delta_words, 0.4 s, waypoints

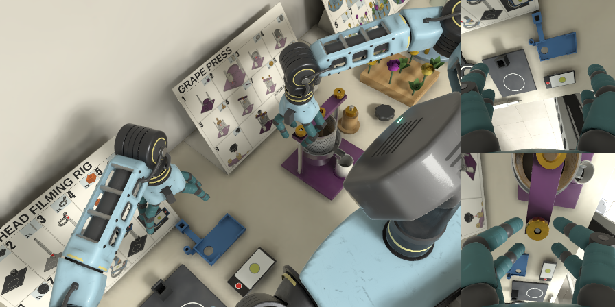R 60 805 594, 1 100 0, 83 0 -56, 34, tips 18 -25 131, 19 25 131, -19 25 131, -19 -25 131. L -220 761 396, 0 100 0, 86 0 52, 112, tips 19 66 131, 19 -66 131, -19 -66 131, -19 66 131. Base. Camera 1014, -11 82 56, 99 13 0

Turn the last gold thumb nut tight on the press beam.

R left 6 near 6 tipaway 0t500498500i500500500m500500500r500500500 L right 0 tipaway 0 B500500500
